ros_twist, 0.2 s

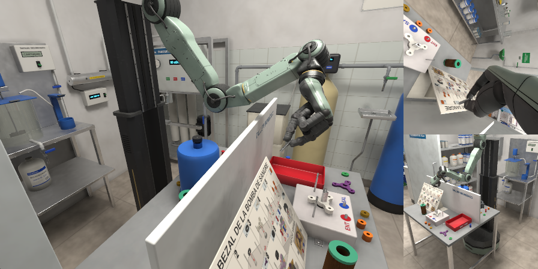R 603 -154 340, -54 -44 -71, 79 -55 -26, 0, tips 20 46 148, 22 68 150, 8 54 76, -14 51 67. Base. Camera 633 -714 576, -46 80 -38, 88 48 -5

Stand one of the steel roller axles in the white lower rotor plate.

twist: {linear: {x: 0.098, y: 0.061, z: -0.109}, angular: {x: 0.07, y: -0.20, z: -0.70}}
gripper: {position: 0.000}
thumb: {thumb_x: 0.000, thumb_y: 0.000, thumb_z: 0.000}
index: {index_x: 0.000, index_y: 0.000, index_z: 0.000}
middle: {middle_x: 0.000, middle_y: 0.000, middle_z: 0.000}
ring: {ring_x: 0.000, ring_y: 0.000, ring_z: 0.000}
cmd_vel: {linear: {x: 0.000, y: 0.000}, angular: {z: 0.00}}
